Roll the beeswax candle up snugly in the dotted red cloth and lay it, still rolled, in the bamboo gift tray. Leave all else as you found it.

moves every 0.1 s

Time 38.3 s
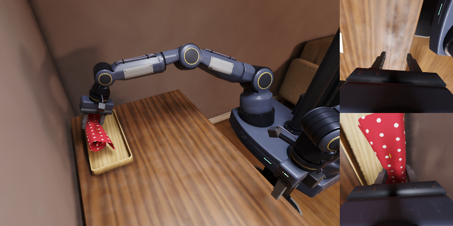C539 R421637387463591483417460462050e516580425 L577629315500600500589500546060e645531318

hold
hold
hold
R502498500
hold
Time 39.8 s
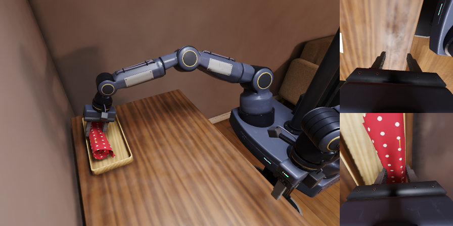C539 R422649387465592484416461462050e515582426 L577629315500600500589500546060e644531318

R513507506502500496500
R512503505502500495500
R512501505502500495500
R511501505502500495500
R511500505502500496500
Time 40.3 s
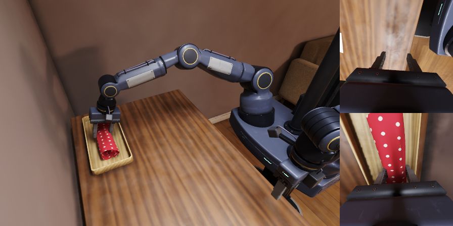C539 R428652390473595487413470460050e516581427 L577629315500600500589500546060e644531318

R510501504502500496500
R508501503502500497500
R505502502501500498521
hold
hold
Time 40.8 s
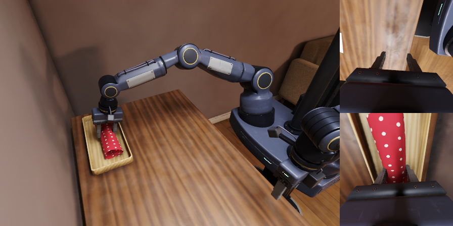C539 R431653391478597490412476460050e516581427 L577629315500600500589500546060e644531318

hold
hold
hold
hold
hold
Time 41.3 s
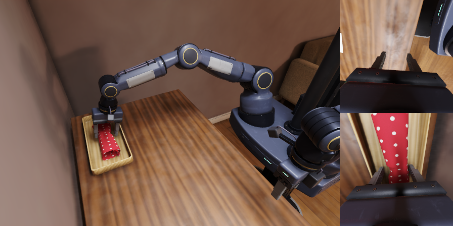C539 R431653391478597490412475460071e516581427 L577629315500600500589500546060e644531318

hold
R503491502
R506480503
R509466503
R513459504
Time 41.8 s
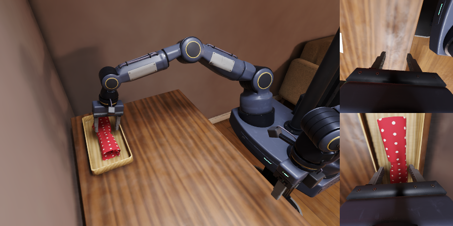C539 R434643392477597490412475460071e518575429 L577629315500600500589500546060e644531318

R519455506
R525458507
R529461508500500499500
R530464507
R524473505
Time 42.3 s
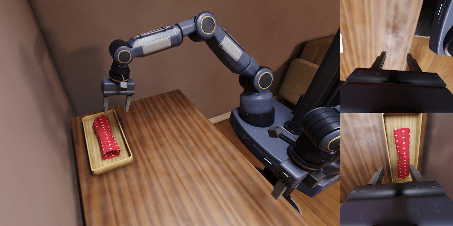C539 R448622396478597490412475460071e529556436 L577629315500600500589500546060e644531318

R517481504
R509490502
R504496501
hold
hold
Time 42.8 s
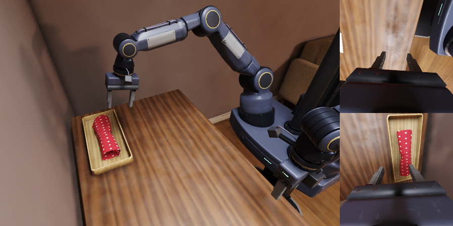C539 R451618396478597490412476460071e533552438 L577629315500600500589500546060e644531318

hold
hold
hold
hold
hold
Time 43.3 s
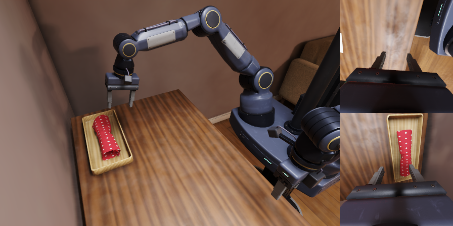C539 R451618396478597490412476460071e533552438 L577629315500600500589500546060e644531318

done
